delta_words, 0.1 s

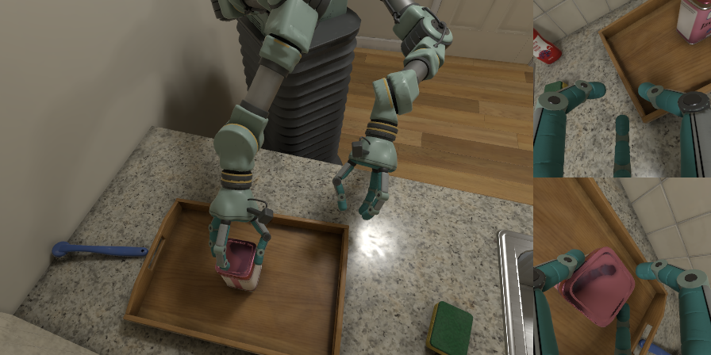R -121 584 208, -14 68 -72, -95 -30 -10, 71, tips 0 -55 146, 22 13 143, -42 26 147. L 143 571 304, -31 62 -73, -95 -11 30, 44, tips 0 30 147, 26 -15 146, -27 -15 147. Camera 730, -7 82 57, 100 8 0

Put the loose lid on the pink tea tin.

R down 3 away 1 close 15t501517499i500500500m514478496 L right 0 close 1t500501500i501500500m500500500
